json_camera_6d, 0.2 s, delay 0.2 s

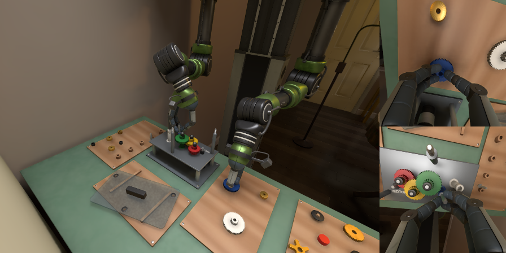R -33 6 629, -15 85 51, -91 -32 27, 0, tips 0 -7 145, 12 9 148, -12 3 145. L 136 176 555, -5 85 53, -49 44 -75, 5, tips 0 10 144, 12 -11 146, -12 -13 146. Base. Camera 459, 6 -85 -53
{"right": {"position": [-0.033, 0.006, 0.629], "rotation": [-0.389, 0.424, -0.818, -0.909, -0.322, 0.266], "gripper": 0.000, "thumb": [0.000, -0.007, 0.145], "index": [0.012, 0.009, 0.148], "middle": [-0.012, 0.003, 0.145]}, "left": {"position": [0.136, 0.176, 0.555], "rotation": [0.873, 0.299, -0.387, -0.486, 0.443, -0.754], "gripper": 0.005, "thumb": [0.000, 0.010, 0.144], "index": [0.012, -0.011, 0.146], "middle": [-0.012, -0.013, 0.146]}, "base": [0.000, 0.000, 0.000]}

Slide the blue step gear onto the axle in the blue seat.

{"right": {"position": [-0.033, 0.006, 0.630], "rotation": [-0.389, 0.425, -0.817, -0.909, -0.323, 0.265], "gripper": 0.005, "thumb": [0.000, -0.012, 0.145], "index": [0.012, 0.014, 0.148], "middle": [-0.012, 0.008, 0.145]}, "left": {"position": [0.136, 0.177, 0.555], "rotation": [0.873, 0.298, -0.387, -0.486, 0.443, -0.754], "gripper": 0.000, "thumb": [0.000, -0.002, 0.139], "index": [0.012, -0.001, 0.142], "middle": [-0.012, -0.001, 0.141]}, "base": [0.000, 0.000, 0.000]}
